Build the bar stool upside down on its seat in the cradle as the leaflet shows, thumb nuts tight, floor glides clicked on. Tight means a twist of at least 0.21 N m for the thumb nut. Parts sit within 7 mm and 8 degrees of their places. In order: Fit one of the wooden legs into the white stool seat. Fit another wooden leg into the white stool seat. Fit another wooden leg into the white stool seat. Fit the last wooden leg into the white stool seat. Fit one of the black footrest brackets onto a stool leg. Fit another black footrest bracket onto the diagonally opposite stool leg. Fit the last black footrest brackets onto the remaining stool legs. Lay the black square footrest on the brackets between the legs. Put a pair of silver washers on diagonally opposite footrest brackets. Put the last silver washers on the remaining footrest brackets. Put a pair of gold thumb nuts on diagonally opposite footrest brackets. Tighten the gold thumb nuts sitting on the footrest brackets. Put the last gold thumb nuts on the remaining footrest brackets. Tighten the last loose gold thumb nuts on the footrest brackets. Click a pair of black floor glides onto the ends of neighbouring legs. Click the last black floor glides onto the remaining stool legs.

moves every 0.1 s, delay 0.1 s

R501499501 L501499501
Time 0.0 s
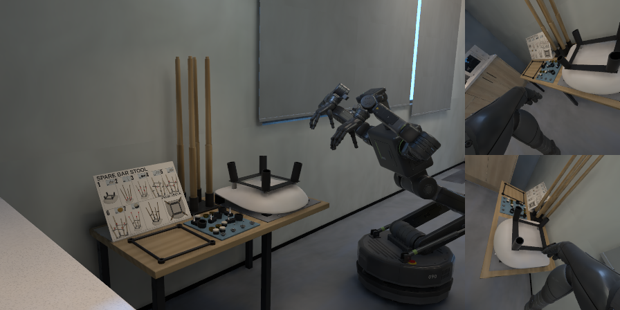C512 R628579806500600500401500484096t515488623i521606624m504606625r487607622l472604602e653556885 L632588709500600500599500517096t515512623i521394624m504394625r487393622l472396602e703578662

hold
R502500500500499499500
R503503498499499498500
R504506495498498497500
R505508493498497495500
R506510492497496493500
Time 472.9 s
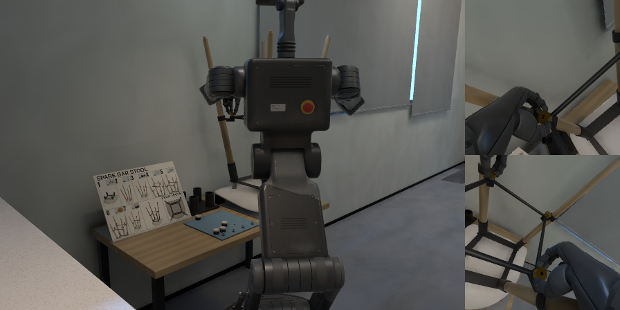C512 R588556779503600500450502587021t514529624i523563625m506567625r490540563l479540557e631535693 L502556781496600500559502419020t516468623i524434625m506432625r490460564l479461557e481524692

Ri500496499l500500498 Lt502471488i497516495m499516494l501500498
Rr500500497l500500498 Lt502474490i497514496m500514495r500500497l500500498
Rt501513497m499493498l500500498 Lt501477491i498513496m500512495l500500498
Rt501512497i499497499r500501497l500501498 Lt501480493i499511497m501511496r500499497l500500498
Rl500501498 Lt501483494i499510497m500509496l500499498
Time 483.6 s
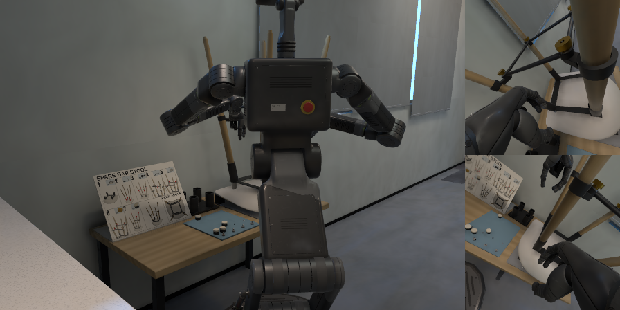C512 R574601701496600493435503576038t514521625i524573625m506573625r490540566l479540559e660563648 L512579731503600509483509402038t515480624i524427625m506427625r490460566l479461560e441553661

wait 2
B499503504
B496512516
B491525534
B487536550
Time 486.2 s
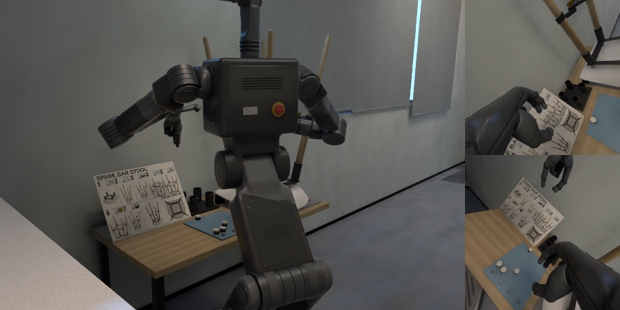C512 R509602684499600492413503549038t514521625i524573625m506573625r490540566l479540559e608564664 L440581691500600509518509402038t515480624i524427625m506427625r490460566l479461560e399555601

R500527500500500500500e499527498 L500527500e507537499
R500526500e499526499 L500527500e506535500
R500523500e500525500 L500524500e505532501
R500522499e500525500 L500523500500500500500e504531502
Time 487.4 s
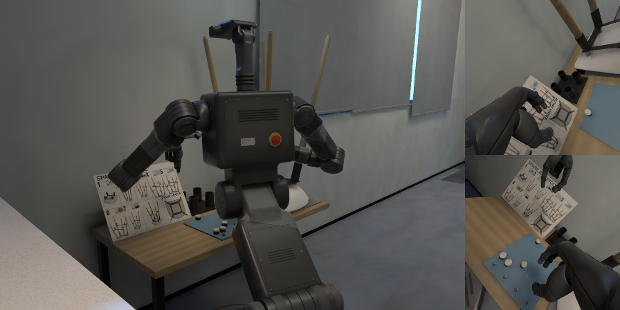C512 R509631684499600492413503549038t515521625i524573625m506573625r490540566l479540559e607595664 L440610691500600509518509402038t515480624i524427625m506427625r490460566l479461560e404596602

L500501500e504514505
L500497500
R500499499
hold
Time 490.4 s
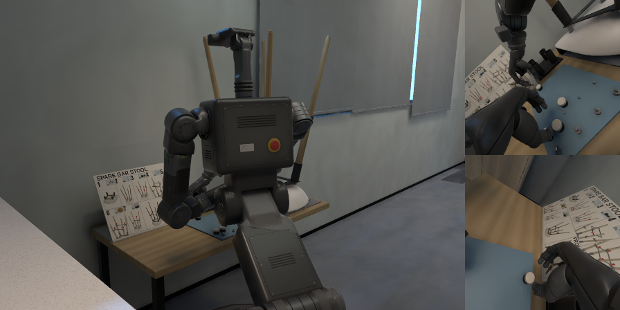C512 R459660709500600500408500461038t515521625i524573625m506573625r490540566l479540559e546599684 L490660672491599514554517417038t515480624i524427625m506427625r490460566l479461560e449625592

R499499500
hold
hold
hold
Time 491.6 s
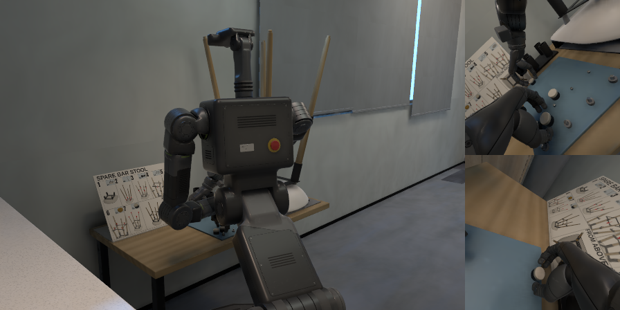C512 R459673710500600500408500461038t515521625i524573625m506573625r490540566l479540559e541601681 L490673672491599514554517417038t515480624i524427625m506427625r490460566l479461560e450626590

hold
Rt500504500i500498500m500497500 Lt500497500i500502500m500503500
Rt500506500i500496500m500495500 Lt500495500i500505500m500505500
Ri500496500m500495500 Lm500505500
Rt500505500i500496500m500495500 Lt500496500i500505500m500505500
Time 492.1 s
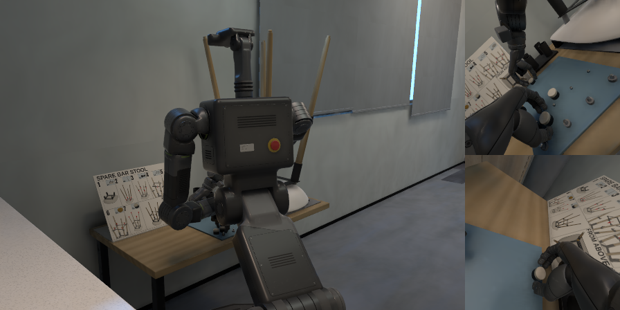C512 R459673710500600500408500461032t515524625i524571625m506570625r490540566l479540559e540601681 L490673672491599514553517417033t515477624i524429625m506429625r490460566l479461560e450626590

Rt500505500i500496500m500495500 Lt500496500i500505500m500505500
Rt500505500i500496500m500495500 Li500505500m500505500
Rt501500500i500496500m500499500 Lt500496500i500505500m500505500
Ri500495500 Lt499500500i500501500m500501500
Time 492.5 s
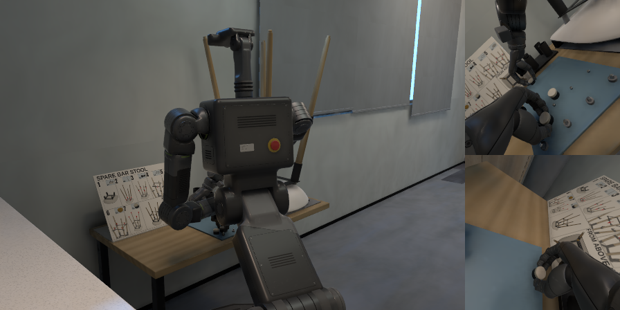C512 R459673710500600500408500461023t515529625i524566625m506566626r490540566l479540559e540601681 L490673672491599514553517417023t515473624i524435625m506435626r490460566l479461560e450626590

Rt501507498i500499499m500496498 Lt500493498i499503499m500503498r500499499l500500499
Rt501516496i499497499m500493498r500500497l500500498 Lt501485496i498506498m500506497r500500497l500500497
Rt501515496 Lt502480494i498509497m500509496
Rt500514496i499494498m500493497r500500497l501500497 Lr500500497l501500497
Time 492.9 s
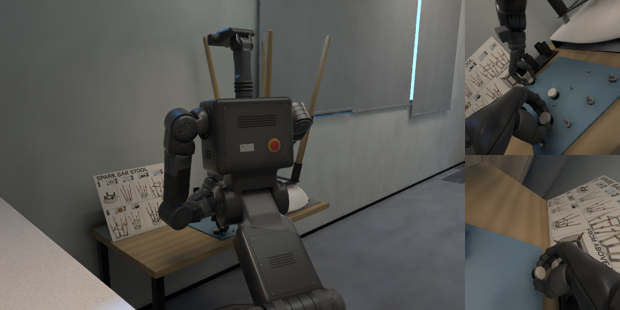C512 R459673710500600500408500461021t515530624i524565625m506565625r490540565l478540559e540601681 L490673672491599514553517417020t515472624i524436625m506437625r490460565l479461558e450626590

Rt500514496i499493498m499492497r500500497 Lt502481494i499510497m499510496r500500497
Rl501501498 Lr500500497l501499498
Rr500500497l500500498 Lr500500497l500500498
Rm500492497r500500497l500500498
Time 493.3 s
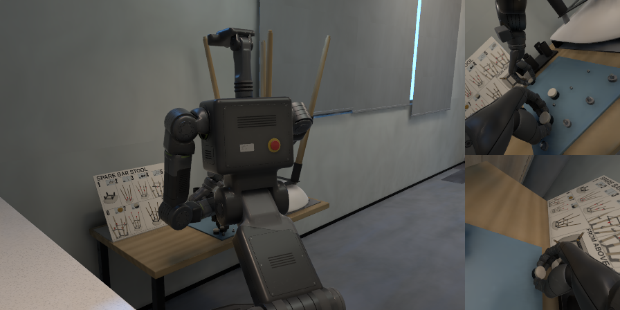C512 R459673710500600500408500461020t515530624i524565625m506565625r490540561l479540555e540601681 L490673672491599514553517417019t516471624i524437625m506437625r490460561l479461555e450626590

R500493500 L500493500t501481494m500509497r500499497l500500498e497500503
R500480500r500501498l500501498 L500482500e497499504
R502467499 L498472500501500500500e495499503
R505458497500501501500 L495466500r499499499l500499499e493499502
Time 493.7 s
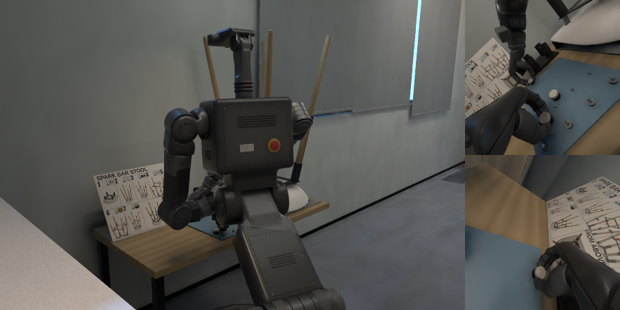C512 R459670710500600500408500461020t515530624i524565625m506565625r491540558l479540553e542601681 L490670672491599514553517417019t516471624i524437625m505437625r491460558l479460553e449626591

R510454493500503502500r499501498l500501499 L485465500501501499500
R515449490500504502500t500516495i499493498m500491497 L473464502503503499500
R519448487500505502500t501518494i499492498m500490496r499501499l500501499 L463465503504504498500r500499499l500499499
R520446486499506503500t501520494i499491498m500489496r500502499 L458466504504504498500
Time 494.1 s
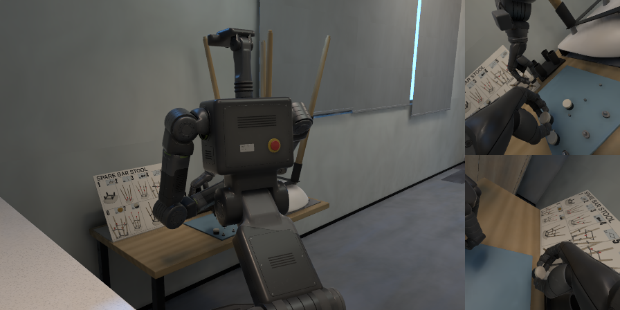C512 R463652707498600501407499464020t515530624i524565625m506565626r490542556l478542551e554600685 L485656673492598517552518417019t515471624i524437625m505437625r490459557l479460552e443625591

R521448485499507503500 L456469503504504497500e457486492
R522448485500507503500 L456471504504504497500e455483491
R523447485500507503500 L455470504504504497500t500487497i499507498m501506498r500499499e457481491
R523447485500507503500 L457469504504503498500e460480490
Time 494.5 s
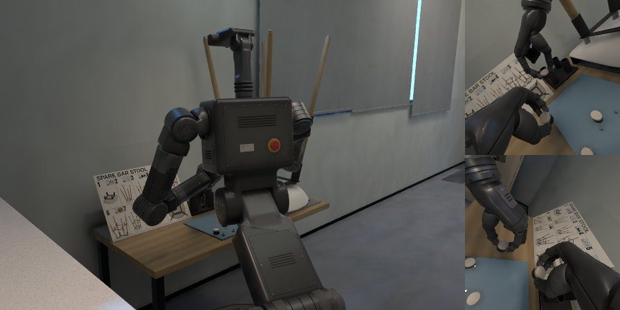C512 R471630702494600502404494473019t515531624i524565625m506565626r490543556l478542551e569597687 L467643675497597523548521415019t515471624i524437625m505437625r490458556l478459551e426620587

R522447486500506503500 L457467504504503498500e461477491
R522447487500506502500 L459466504503503498500e463475492
R522447488500506502500 L460465504502502498500e465474493
R522446489500506502500 L462464503502502498500e468473495
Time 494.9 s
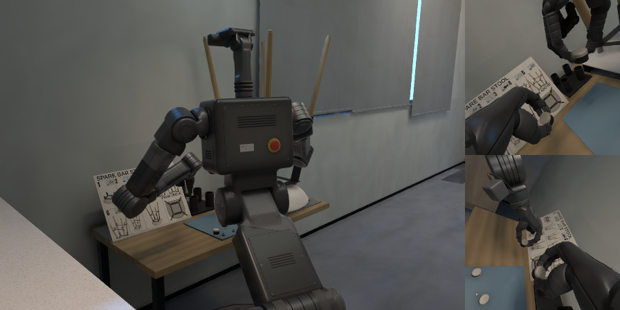C512 R480609696490599503402490482019t515531624i524565625m506565626r490543556l478542551e579592689 L450631677501596527545524414020t515472624i524437625m507437626r490457556l478459551e410611584

R522446489500506502500e513477511 L463462503
R521446490501506502500 L464461503501501499500
R521445491501506502500 L465458503t502486496m499507497
R521446490501506502500 L467458501501500499500
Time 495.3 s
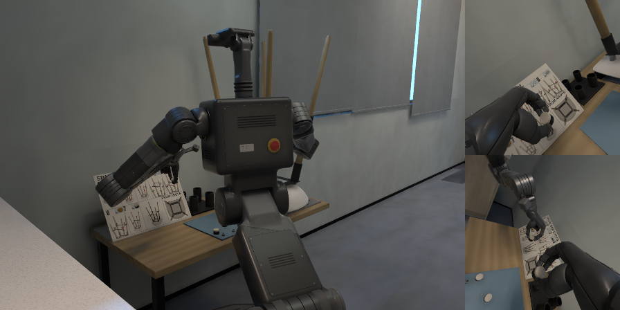C512 R489588692487599505401487491019t515531624i524565625m506565626r490543556l478542551e584584693 L435616679504596529543525413020t515472624i524437625m507437626r490457556l478459551e398599582

R520446489501507502500 L469457499t502485496
R520446487501507502500 L471456497501499499500
R519446486502507502500 L473454496
R519447485503507502500 L474454495501499499500t501487496e483470496
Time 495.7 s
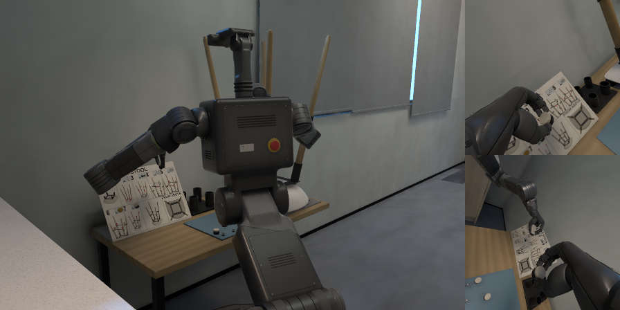C512 R497566688484598509401484500019t515531624i524565625m506565626r490543556l478542551e586572698 L422598679505595530544525414019t515471624i524437625m506437625r490457556l478459551e390588581

R517450485503507502500 L477457494
R514457485502506502500 L481463493
R510469488502505501500 L488473495501499500500
R505485494 L494486497
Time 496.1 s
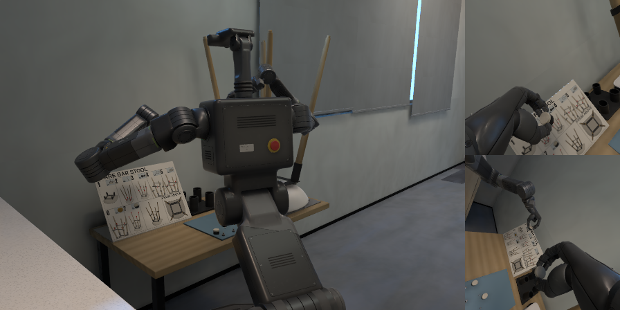C512 R503546682482597514402481509019t515531624i524565625m506565626r490543556l478542551e584557702 L412582677506595531545525414019t515471624i524437625m506437625r490457556l478459551e384577580

hold
hold
hold
hold
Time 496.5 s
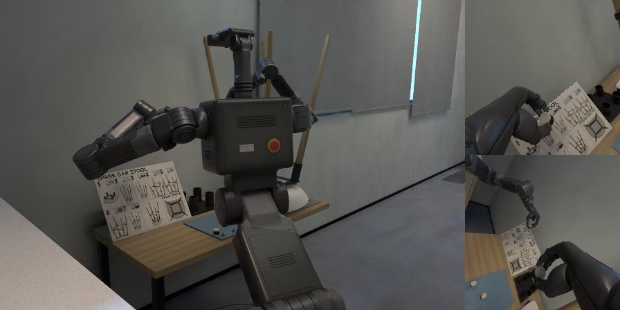C512 R504542681483597516403481511019t515531624i524565625m506565626r490543556l478542551e584553703 L410578676505595532546526415019t515471624i524437625m506437625r490457556l478459551e383576579

hold
R501497499 L501497499
R501493499e504492497 L501492499e502497501
R502486498e508484494 L501485499e504491501
R502479498e510477492 L501479499e505484500
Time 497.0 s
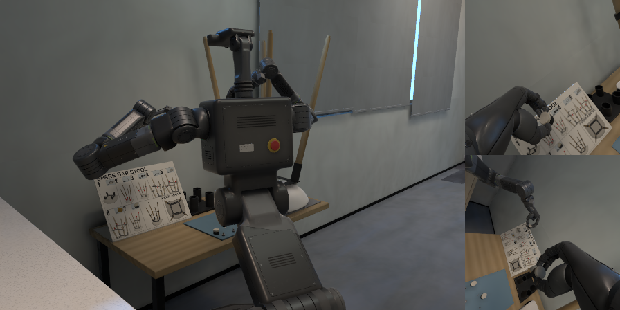C512 R504541681483597515402481511019t515531624i524565625m506565626r490543556l478542551e584552703 L410577676506595532546526415019t515471624i524437625m506437625r490457556l478459551e383575579

R502475498e507474492 L502475498e505481501
R501471499e505472493 L501470499e505479503
R501472500500500501500e505473493 L501471500e504479502
R500475500e505475494 L500475500e504479500
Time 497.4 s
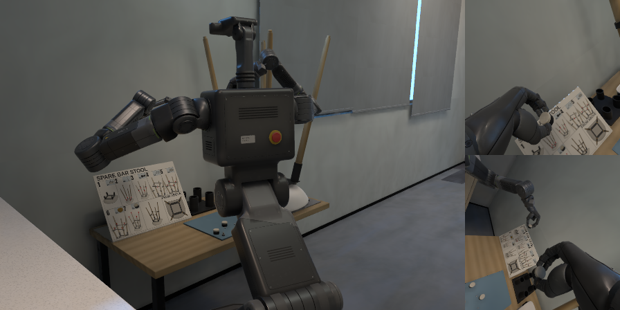C512 R505531680483597516402481511019t515531624i524565625m506565626r490543556l478542551e587541700 L411567676505595532546526415019t515471624i524437625m506437625r490457556l478459551e385568580

R501478500t502519494i498490497m500489495e504477494 L501478500e504480499
R501478500e503477495 L501478500e504480499
R501479500e504478495 L501479500e504481498
R500479500e503478495 L500479500e504480498
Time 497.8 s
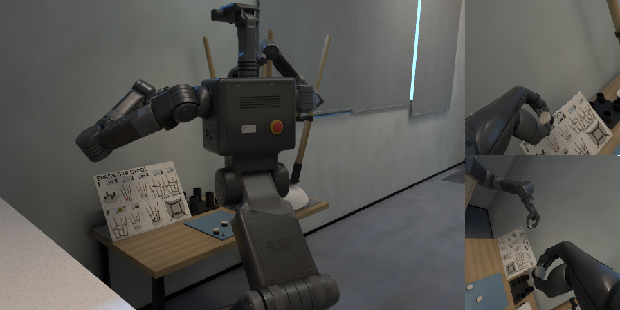C512 R505522680482597516403480511019t515531625i524565625m507564625r490543556l478542551e588532698 L411557676505595532546526415019t515471624i524437625m506437625r490457556l478459551e387559580

R500476500e503476496 L500477500e503479499
R500476500e502476497 L501477500e503479500
R501479500e502478497 L501479500e503481500
R501479500e502478497 L500479500e503481500
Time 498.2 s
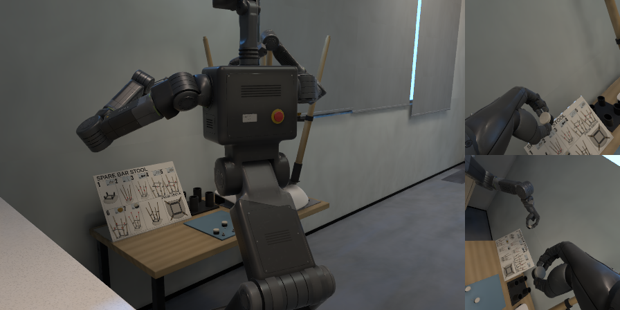C512 R505513680482597516403480511019t515531625i524565625m507564625r490543556l478542551e590522696 L411549676505595532546526415019t515471624i524437625m506437625r490457556l478459551e388551580

R501479500e502478497 L500479500e503481500
R501479500e501478498 L501479499e503481500
R500480500e502479498 L501479499e503482501
R500483500500500500500e502481498 L501482500e503484500
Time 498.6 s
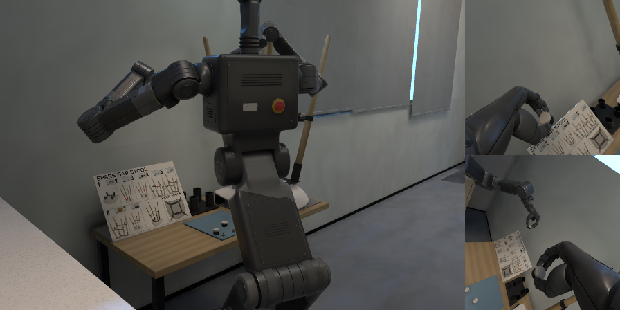C512 R505504681482597516403480511019t515531625i524565625m507564625r490543556l478542551e590514695 L411540676505595532546526415019t515471624i524437625m506437625r490457556l478459551e389543580

R501488500e503485498 L500488500e504488499
hold
hold
hold
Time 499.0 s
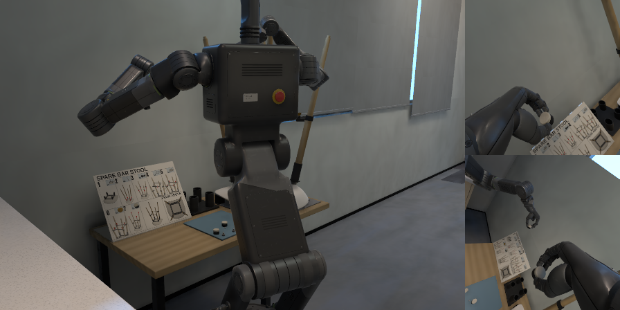C512 R504500681482597516403480511019t515531625i524565625m507564625r490543556l478542551e592508694 L410536676505595532546526415019t515471624i524437625m506437625r490457556l478459551e391539579

R501498499500500500500
hold
hold
B500500496
B500500486
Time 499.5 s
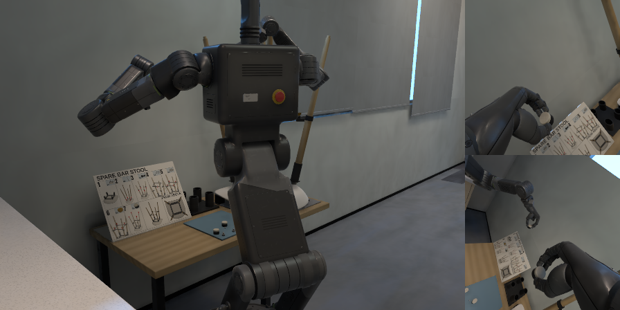C512 R505500681482597515403480511019t515531625i524565625m507564625r490543556l478542551e592508694 L410536676505595532546526415019t515471624i524437625m506437625r490457556l478459551e391539579

B500500473
B500500459
B500500448
R501499499 B500499438
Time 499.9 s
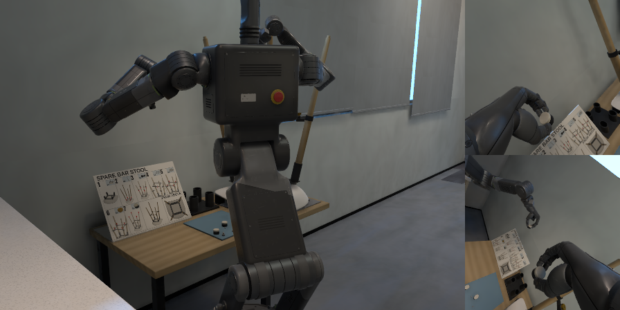C512 R511500681483597517404481518019t515531625i524565625m507564625r490543556l478542551e599508688 L417536684508595532539526412019t515471624i524437625m506437625r490457556l478459551e390539588

B500499430
B500500426
B500500423
B500500425
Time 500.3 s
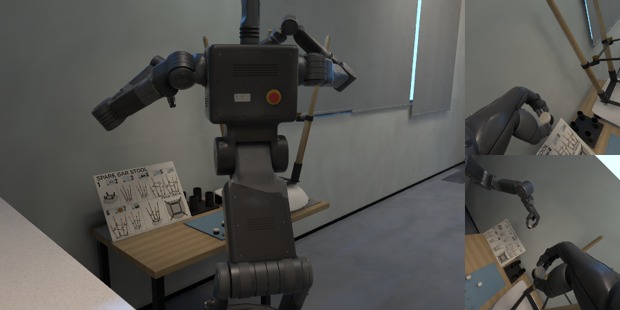C512 R529500681487597520409480537019t515530625i524565625m507564625r490543556l478542551e616508670 L437536701514595529521526406019t515471624i524437625m506437625r490457556l478459551e392539613

B500499428
Lt502486497i498507498m500506498 B500499435
B500500443
B500500455
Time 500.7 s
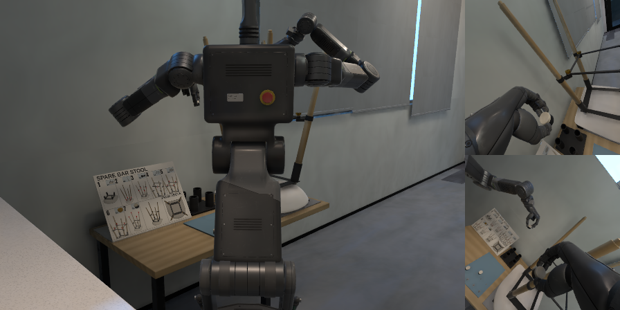C512 R548500676492597522419480555019t515530625i524565625m507564625r490543556l478542551e631508646 L463536715520595526500526403019t515471624i524437625m506437625r490457556l478459551e400539639

B501500467
B500500481
Rt500513496i499494498m499492497 B502501490
B511503484
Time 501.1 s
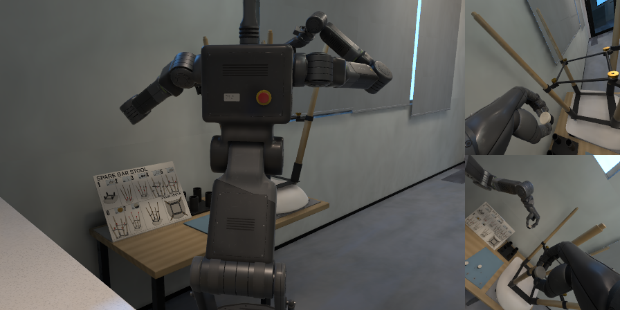C512 R556500672494597523425480563019t515530625i524565625m507564625r490543556l478542551e636508634 L476536720522595523490526404019t516471625i523437625m506437625r490457556l478459551e405539651

B524506467
L501501504499500500500 B534508451
B538509445
B536509449
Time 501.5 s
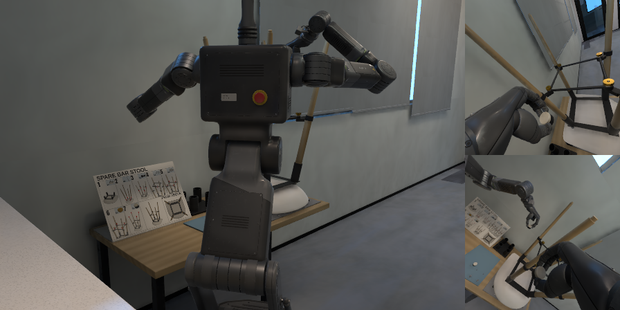C512 R562499675496597524431480570020t515530625i524565625m506564625r490543556l478542551e639508632 L486535731524595522482527405019t516471625i523437625m506437625r490457556l478459551e410539669

B527507462
B512504482
hold
Lt500486496
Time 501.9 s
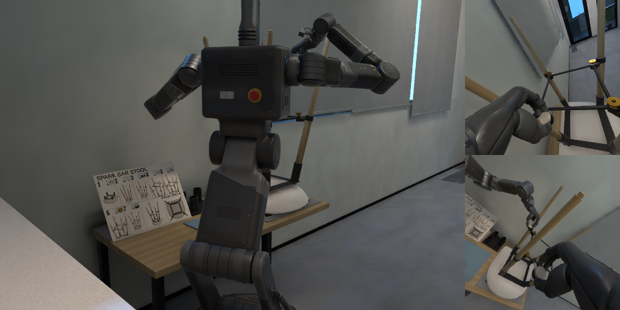C512 R572500685498597523440481577020t514530624i524565625m506564625r490543556l478542551e642508630 L502537748526595517471525407019t516471625i523437625m506437625r490457556l478459551e419539693

hold
hold
hold
hold
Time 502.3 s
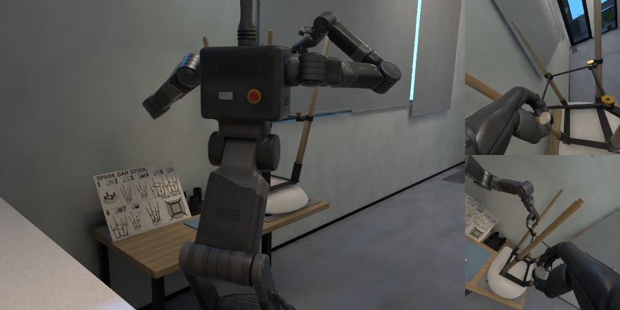C512 R571499681499597524439480577020t514530624i524565625m506564625r490543556l478542551e641508630 L501535745526595518472526408019t515471625i523437625m506437626r490457556l478459551e419539692

hold
hold
hold
hold
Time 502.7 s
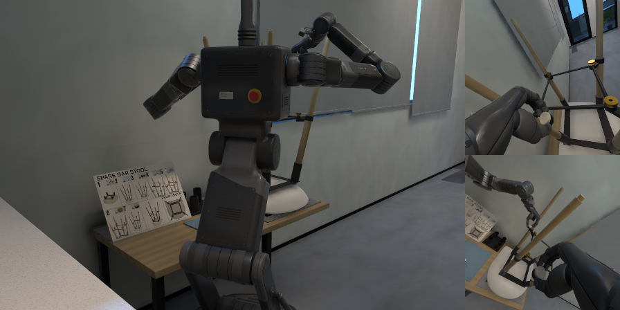C512 R571500683498597523439480577020t514530624i524565625m506564625r490543556l478542551e641508630 L502536746526595518472526408019t515471625i523437625m506437626r490457556l478459551e419539692

R499492503 L495486502
R498484507500501500500 L489470505500499500500
R496476511500502500500 L483456507500498499500t501485495
R496471512500502501500 L480451507
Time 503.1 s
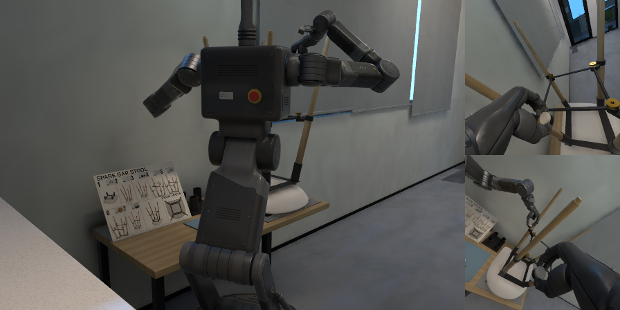C512 R571497684499597523440480577020t514530624i524565625m506564625r490543556l478542551e641506632 L500530747526595519472526407019t515471625i523437625m506437626r490457556l478459551e419536694

R496467513500502501500 L479447507500499499500
R497466513500502500500 L479446506501498499500i499508498
R497466513500502500500 L479447505501498498500
R498465512500503501500 L478447505502499498500
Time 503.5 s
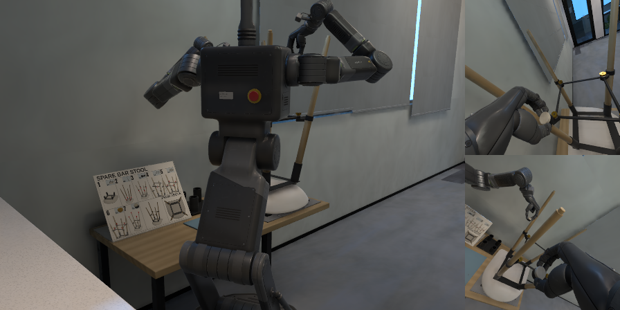C512 R569485689499597523442481579020t514530624i524565625m506564625r490543556l478542551e636497640 L491510750527594519475526407019t515471624i523437625m506437626r490457556l478459551e419526699

R498466512 L479447504503499498500
R497466512501503500500 L479446504503499498500
R495466512501503500500 L478446504503499497500
R493466511500503500500 L478448505503498497500t501487496
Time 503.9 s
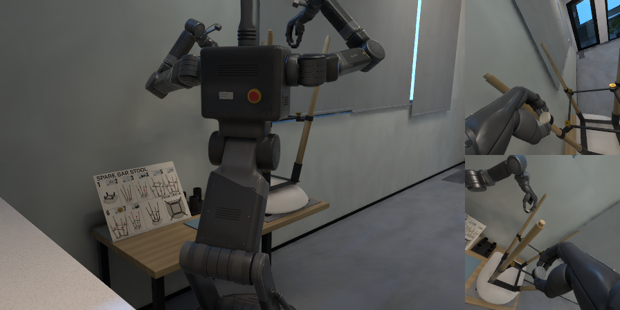C512 R568471695499597523445480581020t514530624i524565625m506564625r490543556l478542551e630487645 L482489753530593522477530407019t515471624i524437626m506437626r490457556l478459551e420515703

R489468511500503500500 L478449507e499464503
R484469510500503500500e487483506 L477449511501497499500e501460503
R479472509499503500500e476473510 L475451515500495500500
R475474507498503500500 L476455521498494502500t501485496m500507497
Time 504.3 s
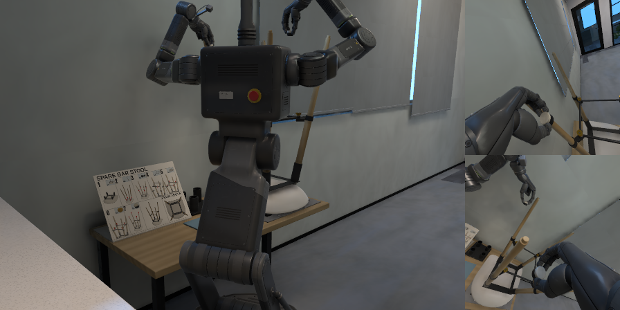C512 R563458700499597522448480583020t514530624i524565625m506564625r490543556l478542551e623475650 L473468757532591525480532407019t515471624i524437626m506437626r490457556l478459551e421501705

R473478506499503500500 L476461530495492504500t501483495i498509497m500508496
R474482506499503500500 L476469536492490505500t502481494i498510496m500509496
R478490504 L479482534492489505500
R483497502500501500500 L483493529493491505500i499510497
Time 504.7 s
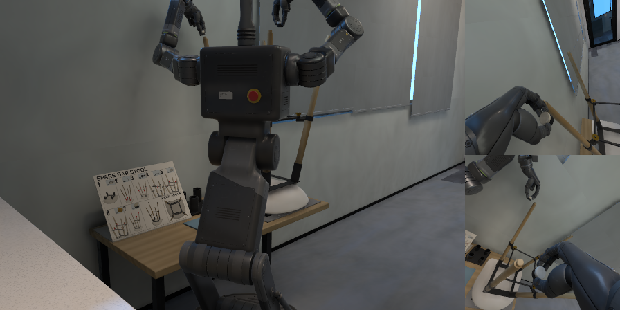C512 R552449704500598519452483586020t514530624i524565625m506564625r490543556l478542551e612465654 L462452769526594521489525404019t515471624i523437625m506438625r490457556l478459551e430483707

R491501500 L491499517496494503500
hold
L501500499
Lt501484495i498508497m500507497
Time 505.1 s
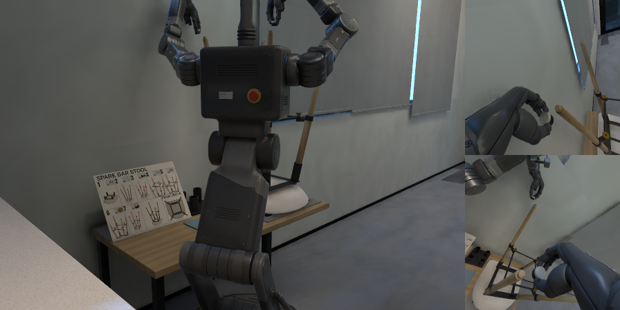C512 R548449705501598519453483586020t514530624i524565625m506564625r490543556l478542551e608463655 L457451777520597516496517402019t515471624i524437625m506438625r490457556l478459551e435475707

Lt501487497i499507498m500506498
hold
R501499498 Li499507498
R502499497 L502498498t501486496m500506498
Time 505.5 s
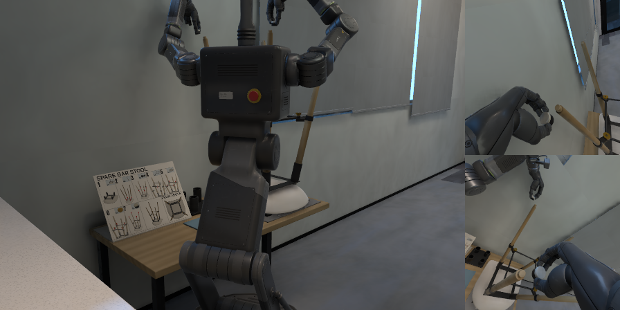C512 R548449705501598519453483586020t514530624i524565625m506564625r490543556l478542551e608463655 L457451777520597517497518402019t515472624i524437625m506437625r490457556l478459551e434476707

hold
hold
hold
hold
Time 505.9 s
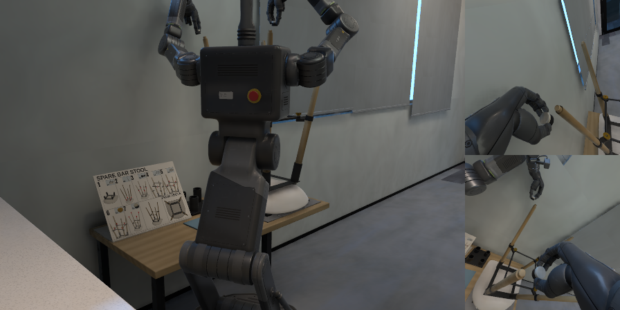C512 R548449705500598519453483586020t514530624i524565625m506564625r490543556l478542551e608463655 L457451777520597517497518402019t515471624i524437625m506437625r490457556l478459551e435476707

R494501491 L510498506499500501500
R488504485500501499500e500494496 L518498514
R487507485501501499500e503492493 L521500515498501501500t502485496m500507497
R492508489e504496495 L516502511t502486496m500506497
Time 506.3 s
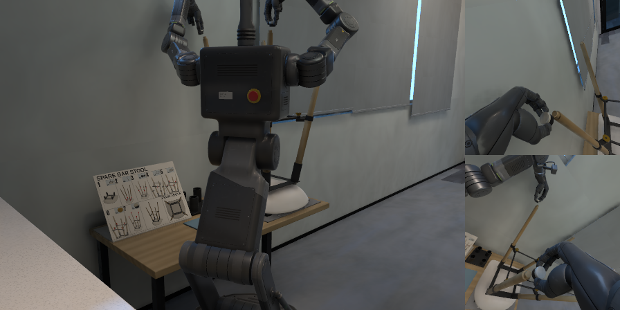C512 R545450702502598519453484587020t514530624i524565625m506564625r490543556l478542551e608463654 L462451781520597515496516401019t515471624i524437625m506437625r490457556l478459551e438473708

R495505493e502500499 L510502506
R498502497 Lm500506498
hold
hold
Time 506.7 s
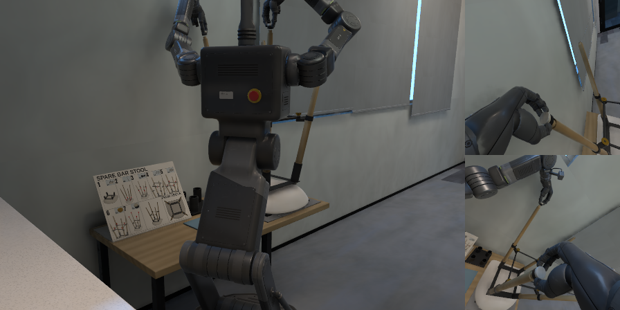C512 R543453700502598520453483587020t514530624i524565625m506564625r490543556l478542551e610462653 L465452783519597514496515401019t515471624i524437625m506437625r490457556l478459551e442472709

hold
hold
hold
R502499498 L502498497
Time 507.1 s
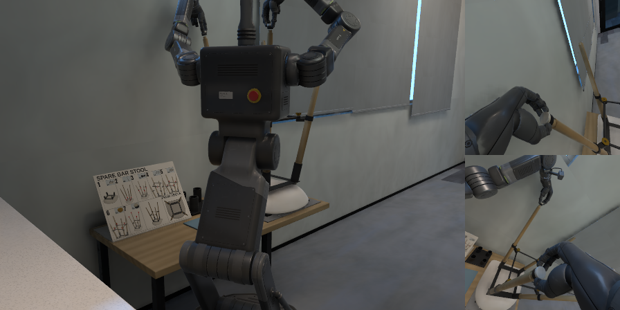C512 R543453700502598520453483587020t514530624i524565625m506564625r490543556l478542551e610462653 L465452783519597514496515401019t515471624i524437625m507437625r490457556l478459551e442472709

L501498497
hold
hold
R500503498 L501503498
R500508499 L502508497
